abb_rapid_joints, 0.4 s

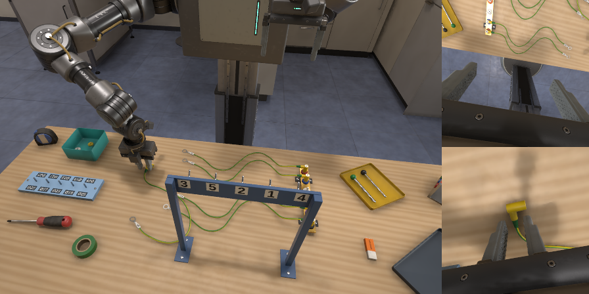R joints 80 34 -115 104 -64 -10 -25, 432 -256 29, -9 0 -100, -5 100 0, 25. L joints 142 30 -100 134 -68 43 -161, 346 174 454, 0 0 -100, 0 -100 0, 110. Torso joints 861. Camera 987 129 736, -70 -13 -70, -19 98 0
T_ROB_R: MoveAbsJ [80.2,34.0,-115.5,103.9,-63.6,-10.3,-24.7], vmax, fine, tool0;
T_ROB_R: g_MoveTo 25.1;
T_ROB_L: MoveAbsJ [141.7,29.9,-100.1,134.0,-67.9,42.9,-161.1], vmax, fine, tool0;
T_ROB_L: g_MoveTo 110.0;
Set_torso [860.5];

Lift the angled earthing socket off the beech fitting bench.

T_ROB_R: MoveAbsJ [79.0,33.3,-117.1,101.8,-61.0,-10.8,-25.6], vmax, fine, tool0;
T_ROB_R: g_MoveTo 0.2;
T_ROB_L: MoveAbsJ [141.7,29.8,-100.1,134.0,-67.9,42.9,-161.1], vmax, fine, tool0;
